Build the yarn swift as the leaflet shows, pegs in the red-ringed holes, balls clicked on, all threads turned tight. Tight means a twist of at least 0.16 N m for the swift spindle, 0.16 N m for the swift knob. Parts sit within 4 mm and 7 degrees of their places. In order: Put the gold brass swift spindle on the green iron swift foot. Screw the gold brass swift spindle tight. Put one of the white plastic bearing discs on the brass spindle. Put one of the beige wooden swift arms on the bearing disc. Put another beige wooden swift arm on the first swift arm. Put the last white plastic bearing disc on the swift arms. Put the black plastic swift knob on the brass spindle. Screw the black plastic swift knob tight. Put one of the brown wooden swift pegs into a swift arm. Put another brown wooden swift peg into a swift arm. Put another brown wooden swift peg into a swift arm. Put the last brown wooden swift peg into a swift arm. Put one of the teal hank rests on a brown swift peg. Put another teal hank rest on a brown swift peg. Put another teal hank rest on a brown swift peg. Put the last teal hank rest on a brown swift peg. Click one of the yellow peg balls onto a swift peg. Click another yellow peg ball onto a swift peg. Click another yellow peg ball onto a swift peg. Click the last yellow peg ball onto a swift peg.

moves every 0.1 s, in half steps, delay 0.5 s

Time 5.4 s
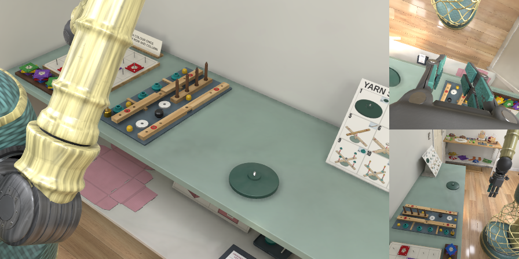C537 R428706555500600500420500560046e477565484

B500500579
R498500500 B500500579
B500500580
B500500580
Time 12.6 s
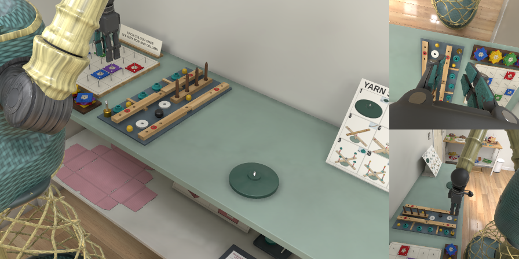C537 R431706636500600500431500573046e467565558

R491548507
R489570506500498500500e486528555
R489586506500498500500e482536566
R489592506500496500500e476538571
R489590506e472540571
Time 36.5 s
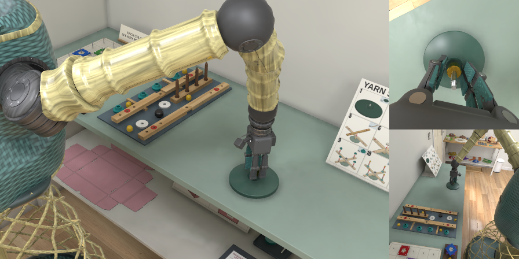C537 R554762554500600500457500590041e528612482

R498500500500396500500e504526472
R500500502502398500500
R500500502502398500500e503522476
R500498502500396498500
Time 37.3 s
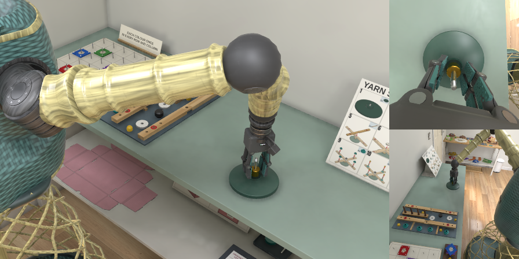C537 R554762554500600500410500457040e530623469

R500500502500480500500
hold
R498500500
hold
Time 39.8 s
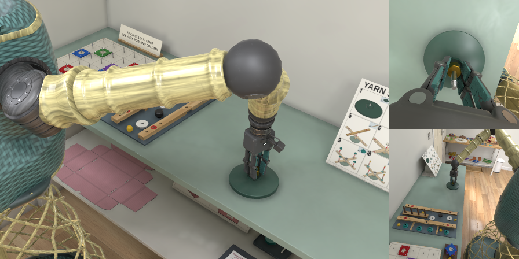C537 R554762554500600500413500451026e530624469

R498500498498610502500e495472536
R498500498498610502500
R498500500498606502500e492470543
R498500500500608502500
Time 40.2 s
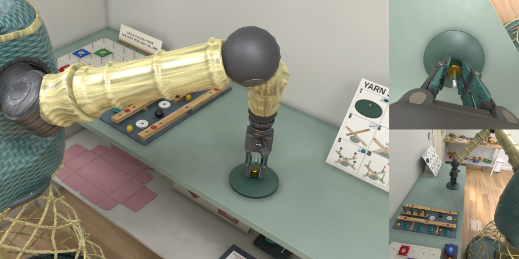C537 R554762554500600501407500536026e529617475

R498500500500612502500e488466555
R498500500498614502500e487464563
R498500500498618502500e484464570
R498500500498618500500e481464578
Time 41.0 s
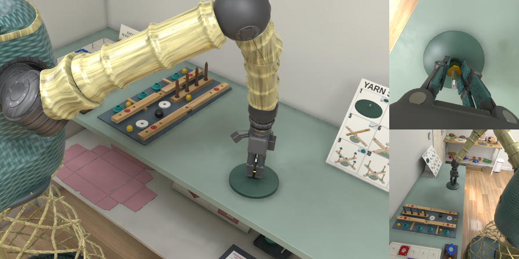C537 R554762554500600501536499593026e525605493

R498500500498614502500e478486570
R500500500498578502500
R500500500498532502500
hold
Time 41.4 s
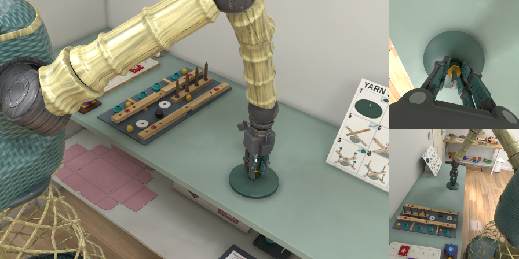C537 R554762555500600501595499530026e521597510

hold
R500500500498498500514
hold
hold
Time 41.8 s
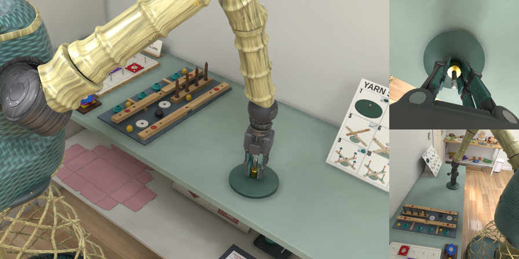C537 R554762555500600501593500464026e517594524

hold
R498500500500482500500
R498500500500436500500e515508454
R498498500500398500500
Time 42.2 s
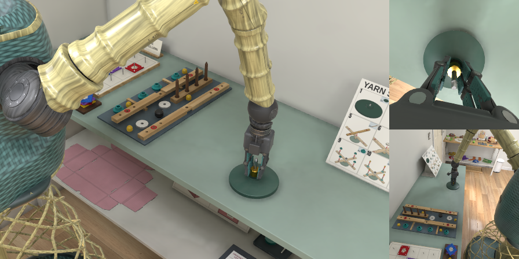C537 R554762555500600500593500463040e516594525

R500498498502384500500
R500500500502380502500e526526417
R500500502500382500500e526532415
R500500502500382500500
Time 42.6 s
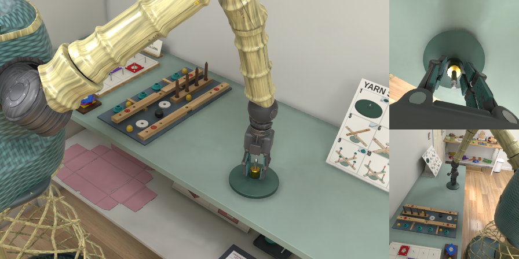C537 R554762555500600500597500475040e516594525

R498500500500384500500e521536422
R498500500500384500500
R498498500502386500500e516538432
R500498502502388500500e516540434
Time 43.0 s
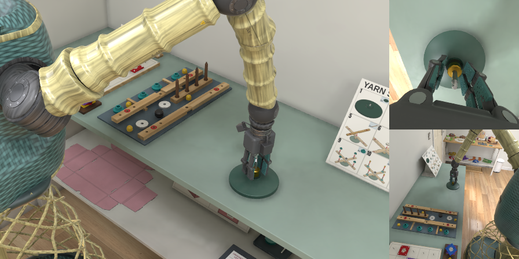C537 R554762554500600500574500567040e522600504

R500500500500392500500
R500500500500392500500e509534453
R498500502500392500500
R498500500502394500500e506532460
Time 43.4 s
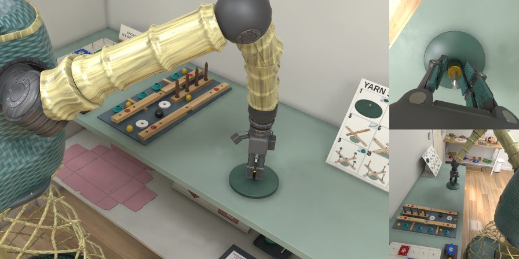C537 R554762554500600500495500600040e526608488

R498498502502394500500e505530462
R500500500500396500500
R500500500500396498500e504524474
R498500502500398498500
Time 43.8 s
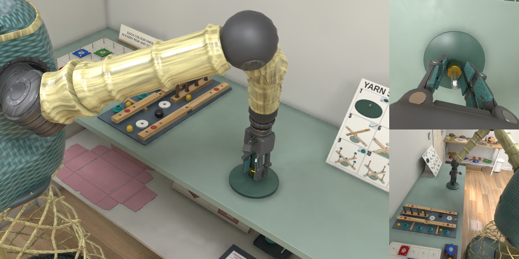C537 R554762554500600500424500565040e529615478

R498500500500400500500e503522476
R500498502500398500500
R500500500500396500500e503520480
R498500502502396500500
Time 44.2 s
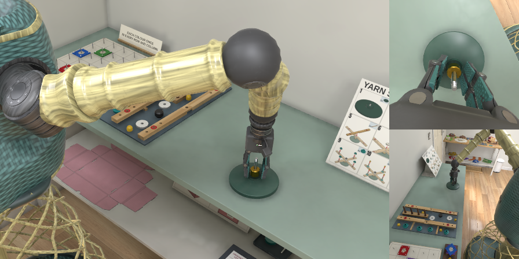C537 R554762554500600500400500491040e529621471

R498500500502398500500e501518482
R500498502500426500500
R500500500500466500500
hold
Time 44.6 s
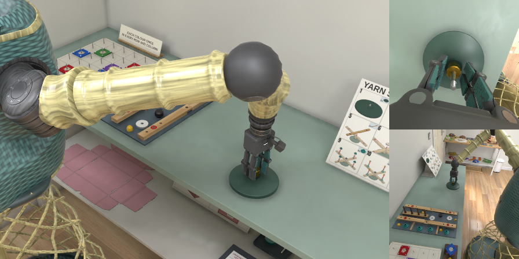C537 R554762554500600500435500424040e530626467

R498500500
hold
hold
hold
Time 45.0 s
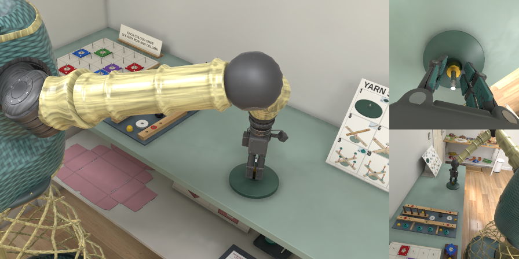C537 R554762554500600500482500402040e530628465

R498498502
hold
R500498502
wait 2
R498500502500500500460
hold
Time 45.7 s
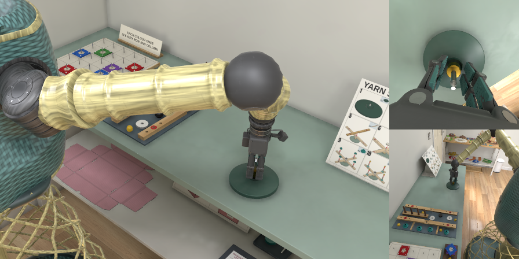C537 R554762554500600500483500401040e530628465

hold
hold
R500500500500510500500
R500500500500548500500e499496504
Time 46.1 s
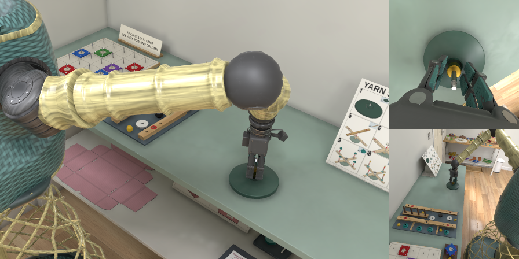C537 R554762554500600500483500401038e530628465

R500500500500584500500e499490508
R500500500498600500500e500486514
R500500500498602500500
R500500500498604500500e497480518
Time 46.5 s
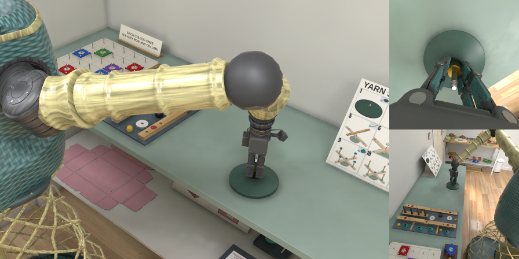C537 R554762554500600500480500402026e530628465

R500500500498602500500
R498500500498602502500e499482524
R498500500498604502500
R498500500500604502500e496478526
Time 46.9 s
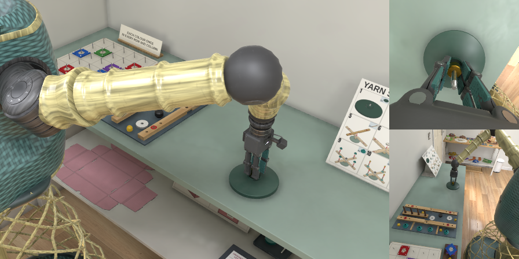C537 R554762554500600501422501438026e530625468

R498500500500604502500e496478526
R498500500500604502500e496476530
R498500500500606502500e495474534
R498500500500608502500e493474535
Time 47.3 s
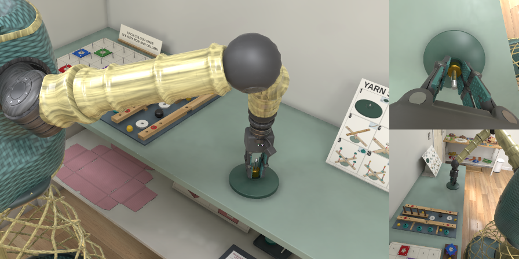C537 R554762554500600500401500510026e529620473

R498500502500608502500e492472541
R498500502500612502500e491468549
R498500502500614502500e488464557
R498500502500616500500e485464562
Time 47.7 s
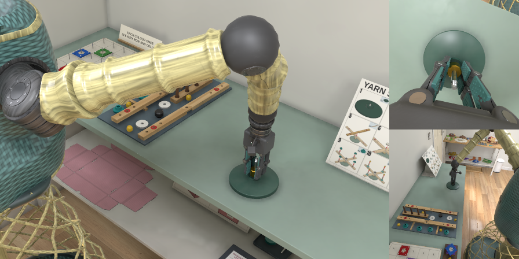C537 R554762554501600500430500571026e529616478

R498500502498620500500
R498500502498620500500e479464578
R498500502498618500500
R498500502498618500500
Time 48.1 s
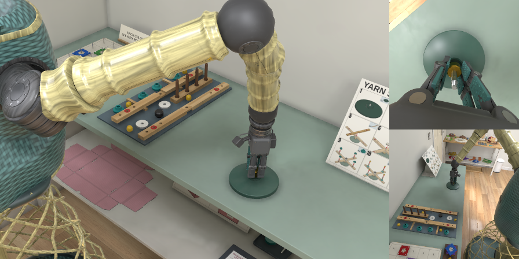C537 R554762554500600500516500599026e526607491

R498500502498616500500e476476581
R498500502498616502500
R500500502498598502500
R500498502498548500500
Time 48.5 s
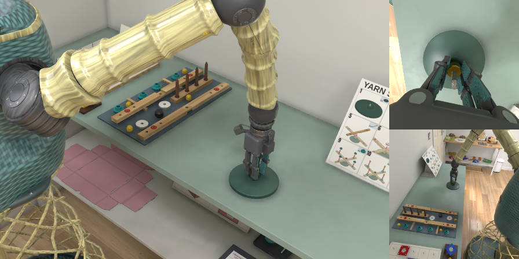C537 R554762554500600501581500558026e523601502

R500498502500512500500
hold
hold
R500498502500498500514
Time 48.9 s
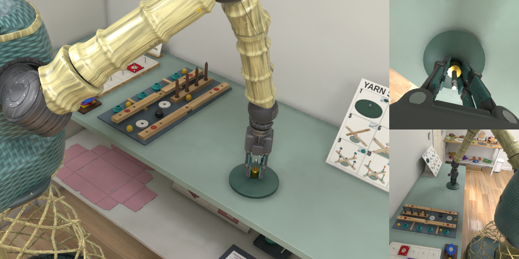C537 R554762555500600501597500475026e518595519

hold
hold
hold
R498500500500478500500
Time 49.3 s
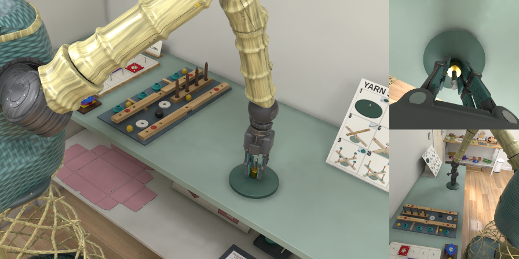C537 R554762555500600500593500463026e517595523

R498500500500432500500e516510456
R498500500500394500500
R500500498502382500500e526522421
R500500500502382500500e526528417
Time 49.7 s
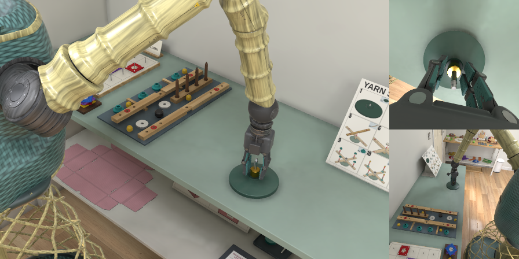C537 R554762555500600500593500464040e517595523

R500500500500382500500e524534417
R500500500500382500500
R500500500500382500500e521538422
R498500500500386500500
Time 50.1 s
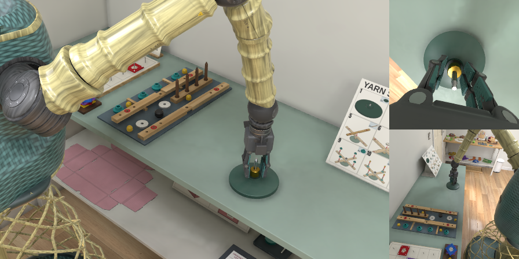C537 R554762555500600500595500530040e521598511

R498500500502386500500e515540436
R500500502502388500500e513540439
R500500500500390500500e511540449
R498500500500392500500
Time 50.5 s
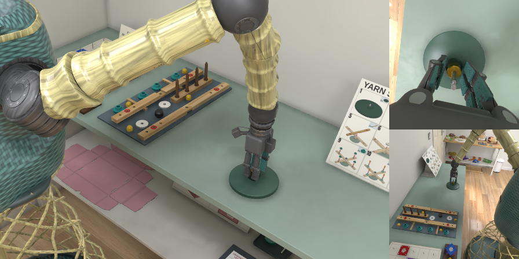C537 R554762554500600500546500589040e524603498

R498498502500394500500e506528460
R500498502502394500500
R500500500502396500500e505528468
R498500500500396500500
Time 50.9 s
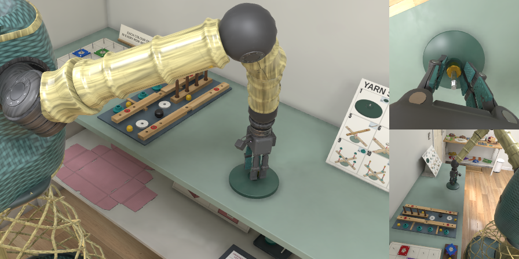C537 R554763554500600500453500588040e528614481

R498500502500396500500e503522476
R500498502500396498500
R500500500502398500500e503522476
R498500500500398500500
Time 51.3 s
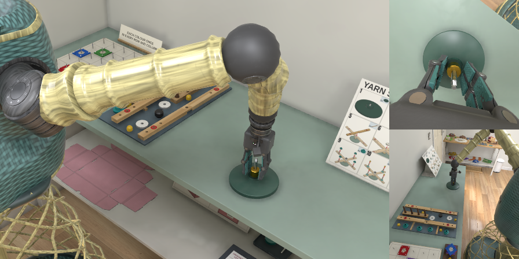C537 R554763554500600500404500528040e529620473

R498500500500398500500e501518478
R500498502500398500500
R500500500502398500500e501518482
R500500502502428500500
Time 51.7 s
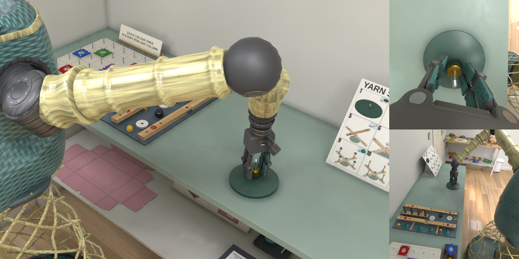C537 R554762554500600500412500453040e530624469

R498500500500472500500
hold
R498498502500500500500
hold
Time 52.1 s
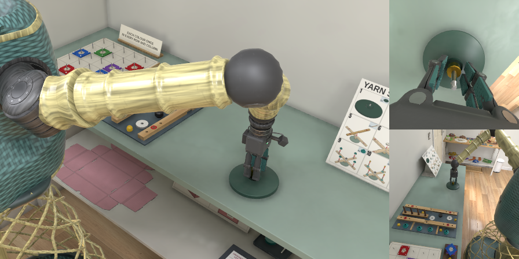C537 R554763554500600500471500404040e530628465

R500500500500500500460
hold
hold
hold
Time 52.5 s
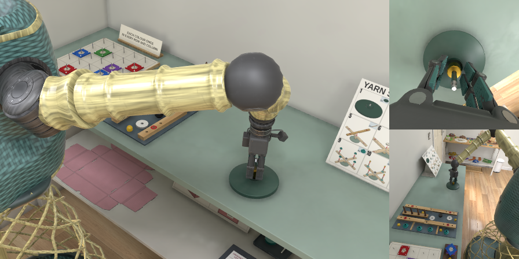C537 R554763554500600500483500401040e530628465

R498498502500502500500
R498498502500532500500e500498500
R498498500500572500500
R498498500500596500500e498486512
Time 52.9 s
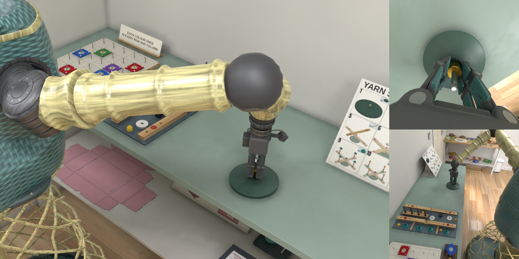C537 R554763554500600500483500401027e530629465

R498498502498602500500e498484512
R498498502498604500500
R498498502500602500500e497480520
R498498502500602500500e497482518
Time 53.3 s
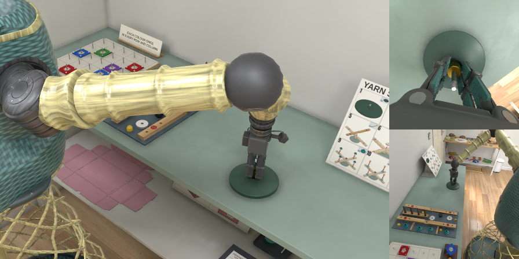C537 R554763554500600500467500406027e530628465

R498498500498604500500
R498498500498604502500e498480526
R498498502500602502500
R498498502500602500500e496478526
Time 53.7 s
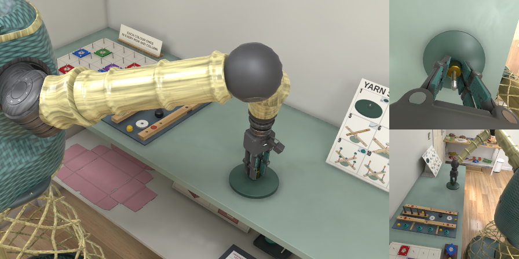C537 R554763554500600500407500464027e530624469

R498498502500604500500
R498498502500606500500e493474533
R498498502498608502500
R498498500498606502500e491468545
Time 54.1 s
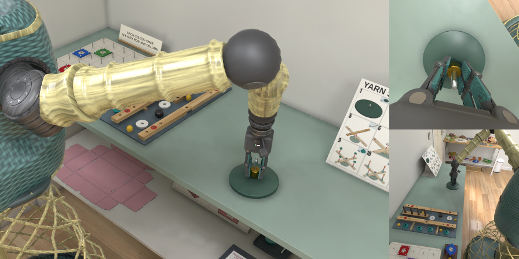C537 R554763554500600500405500531027e530620473

R498498500498608500500e491466547
R498498500498610500500
R498498500498612500500e485462564
R498498500498612500500
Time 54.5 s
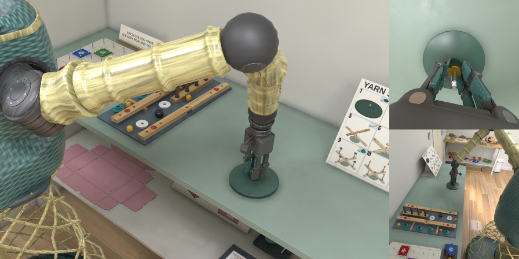C537 R554763554500600500455500589027e528615479

R498498500498616500500e479464576
R498498500498618502500
R498498500498618502500
R498498500498606500500e479476578
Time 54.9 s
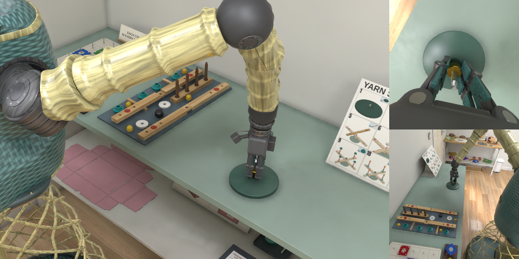C537 R554763554500600501535500594027e527607490

R498498500496592499500e477480577
R498498500498570502500e475484575
R498498500498550500500
R498498500498530500500
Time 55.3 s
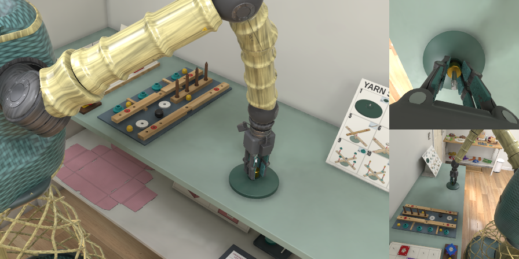C537 R554763555500600501595500533027e522600505

Re495496520
hold
R500500500500500500500e501502492
Re501502490
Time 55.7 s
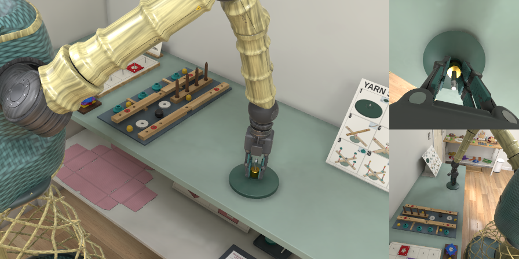C537 R554763555500600501595500468027e517595523

hold
hold
hold
R500500500500514500500e494498515
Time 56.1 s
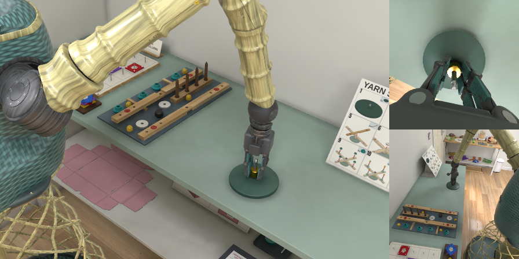C537 R554763555500600501593500464027e516595525

R500498500500526500500
R500498500500522500500e490496525
hold
hold
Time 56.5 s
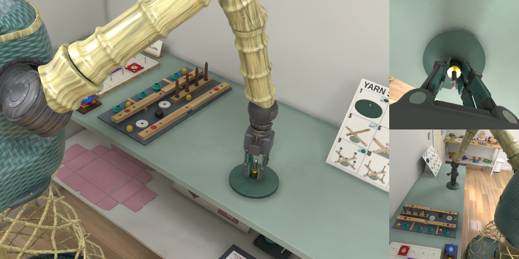C537 R554763555500600501593500464027e517595524

hold
R500498500500518500500e493498521
R500498500500530500500
R500498500498524500500e490498531
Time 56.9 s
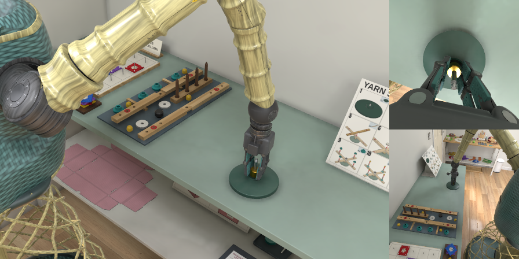C537 R554763555500600501588500453027e515594529

R500500500500498500500e500500500
Re504500486
hold
hold
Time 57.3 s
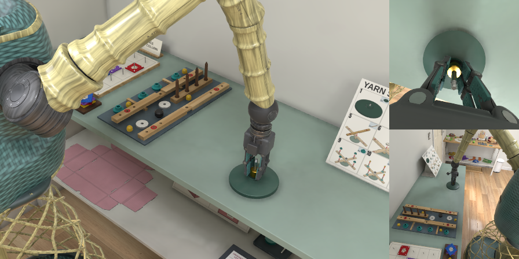C537 R554763555500600501584501446027e514594530

hold
R500500500500526500500e490498527
R500500500500550500500e480498552
R500500502500540500500
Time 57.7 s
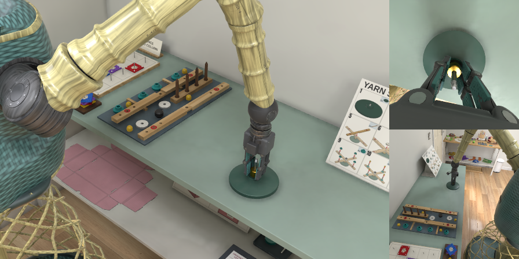C537 R554763555500600501583501444026e514594532

R500500502500478500500e507500479
hold
hold
hold
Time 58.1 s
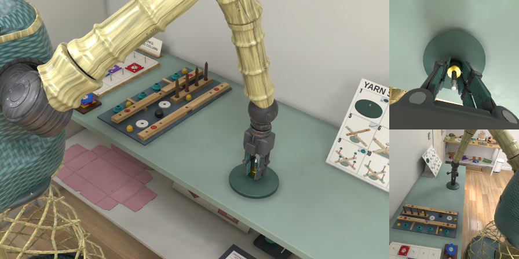C537 R554763555500600501576501435027e513594534

hold
R498500500500526500500e490498527
R500500500500548500500e480498552
R500498502500538500500
